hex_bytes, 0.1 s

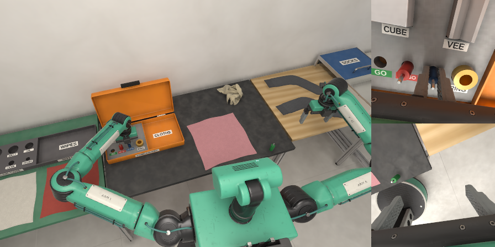R 609 908 715, 0 100 -1, 100 0 7, 110. L -307 1102 700, -1 100 0, 96 1 29, 14. Base. Camera 1142, 0 79 61, 100 0 0

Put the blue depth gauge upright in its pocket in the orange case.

8008008008008008000008018057FF800800800BB6800800800
